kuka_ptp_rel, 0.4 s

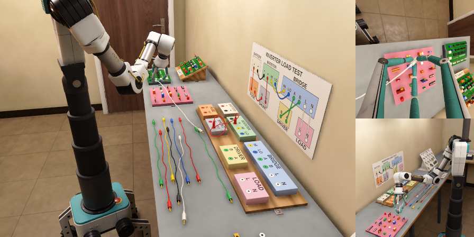R joints 27 -11 -43 89 34 -93 17, 479 247 136, -5 51 -86, 82 52 26, 10, tips 0 -11 198, 11 6 198, -10 5 198. Torso joints 524. Base. Camera -107 -1194 703, 40 79 -47, 89 -46 -2

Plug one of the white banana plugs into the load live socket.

GRIP(0.0)
